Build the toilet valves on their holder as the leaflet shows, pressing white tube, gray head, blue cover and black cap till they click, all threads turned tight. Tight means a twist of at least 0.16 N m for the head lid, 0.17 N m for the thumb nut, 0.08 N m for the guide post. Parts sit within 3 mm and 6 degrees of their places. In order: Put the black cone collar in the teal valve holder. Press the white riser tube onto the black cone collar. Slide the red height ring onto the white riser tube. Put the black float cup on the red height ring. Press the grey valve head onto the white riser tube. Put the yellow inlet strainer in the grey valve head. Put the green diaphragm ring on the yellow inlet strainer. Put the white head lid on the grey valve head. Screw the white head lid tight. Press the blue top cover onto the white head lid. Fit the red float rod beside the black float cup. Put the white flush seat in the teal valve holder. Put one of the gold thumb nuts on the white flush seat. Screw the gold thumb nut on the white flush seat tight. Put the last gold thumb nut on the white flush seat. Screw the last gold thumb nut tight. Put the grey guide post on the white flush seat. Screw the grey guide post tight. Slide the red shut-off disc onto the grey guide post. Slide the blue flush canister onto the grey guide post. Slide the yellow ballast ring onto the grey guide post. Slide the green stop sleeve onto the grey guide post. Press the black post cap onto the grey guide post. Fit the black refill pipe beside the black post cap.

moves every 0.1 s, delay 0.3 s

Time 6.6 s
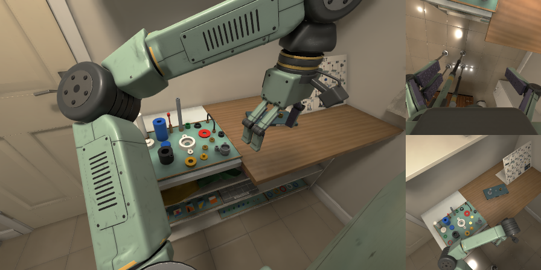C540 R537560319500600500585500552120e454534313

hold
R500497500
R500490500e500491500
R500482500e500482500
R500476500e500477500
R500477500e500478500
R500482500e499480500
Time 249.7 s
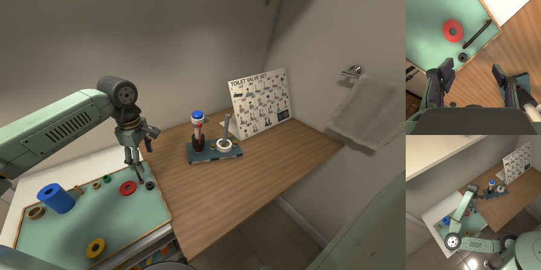C540 R440606340501600501510499599077e402558258

R482521482499491501500
R493526491
R498530498500499500500
R500526500
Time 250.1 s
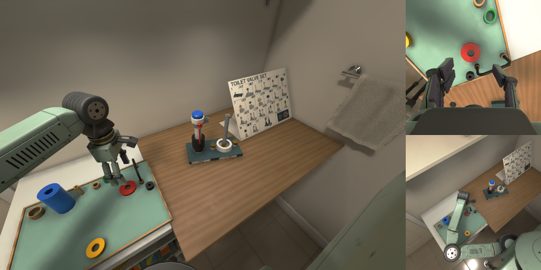C540 R427613331500600501487500599077e400561245

R500518500
R500508500
hold
hold
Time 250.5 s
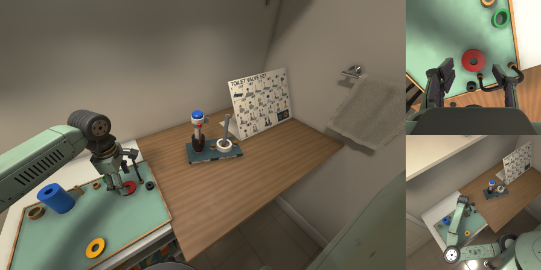C540 R426623330501600500486500599077e399567244

hold
R501507500
R501514500
R500517500
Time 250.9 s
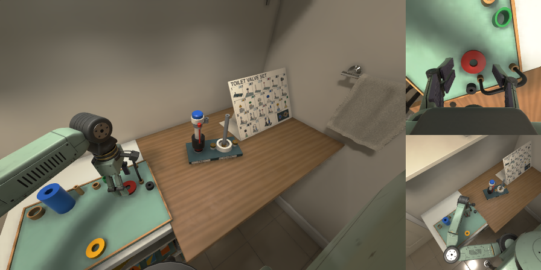C540 R426624330500600501486500599077e399567244

R500515500
R500510500
hold
hold
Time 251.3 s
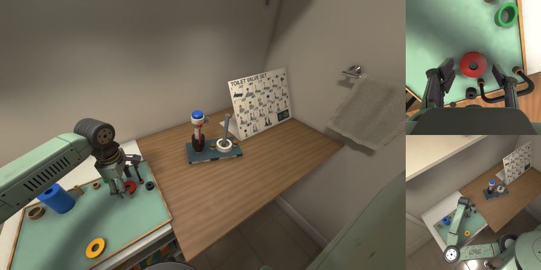C540 R426630330501600500486500599077e398570244

hold
R500500500500500501476
hold
hold
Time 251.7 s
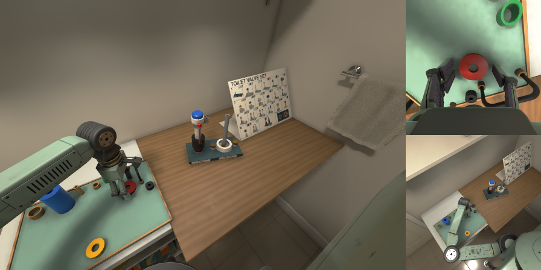C540 R426631330500600501486500599077e398570244

hold
hold
hold
hold
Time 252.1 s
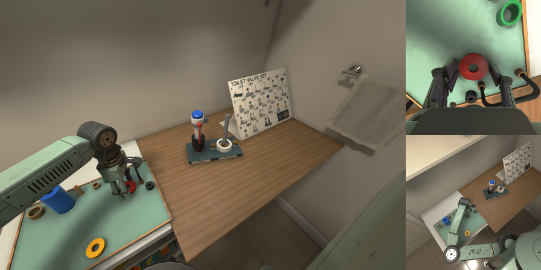C540 R426631330499600501486499599059e398570244

hold
R500495500
R500487500
R500475500
